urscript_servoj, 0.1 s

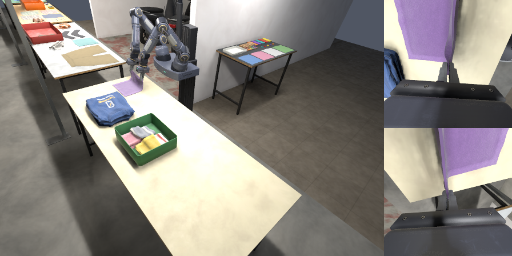R joints -15 43 0 118 -70 39 -12, 427 -156 102, 20 -24 -95, 98 0 21, 3. L joints -23 44 -2 116 -56 26 -18, 427 64 103, 21 0 -98, -98 0 -21, 4. Torso joints 576. Base. Camera 1211 1706 1045, -51 -57 -64, -78 62 8
servoj([-0.2624, 0.7428, 0.0087, 2.0618, -1.2149, 0.6794, -0.2099]) # right
rq_move(248) # right
servoj([-0.4100, 0.7740, -0.0339, 2.0206, -0.9757, 0.4623, -0.3107]) # left
rq_move(245) # left
set_torso([0.576])
set_base([0.000, 0.000, 0.0000])

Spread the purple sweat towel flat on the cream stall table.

servoj([-0.2835, 0.7731, -0.0276, 2.1132, -1.2981, 0.6220, -0.0988]) # right
rq_move(249) # right
servoj([-0.4733, 0.8101, -0.1053, 2.0699, -1.0451, 0.3809, -0.2033]) # left
rq_move(255) # left
set_base([0.000, 0.000, -0.0001])
